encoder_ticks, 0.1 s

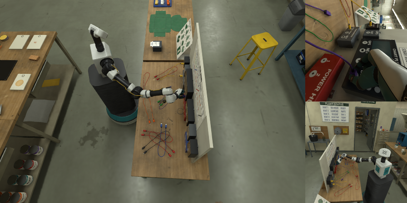R joints 52 47 58 76 -75 -108, 617 -553 203, 69 -22 -69, 33 95 2, 3, tips 19 34 123, 16 59 126, 7 45 63, -10 43 55, -22 42 50. Torso joints 324. Base. Camera 173 -1221 1562, 10 46 -88, 95 -30 -5
2634,2588,2708,2912,1189,816,3,19,34,123,16,59,126,7,45,63,-10,43,55,-22,42,50,324,0,0,2048

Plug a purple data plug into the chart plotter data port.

2682,2573,2641,2890,1190,775,0,21,66,108,23,24,107,7,45,63,-10,43,55,-21,41,51,324,0,0,2048
